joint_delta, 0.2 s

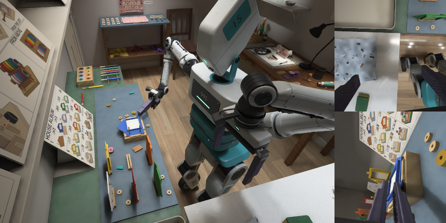R joints 52 100 -123 117 59 58 -102, 335 -338 80, 85 52 -9, -2 -13 -99, 12. L joints 12 135 20 107 -36 102 -153, 287 333 403, 0 0 -100, 0 -100 0, 128. Torso joints 386. Base. Camera 634 570 912, -36 -67 -65, -89 45 3

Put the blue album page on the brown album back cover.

R504490503506513490489500 L500501501500501500501500 B500500500
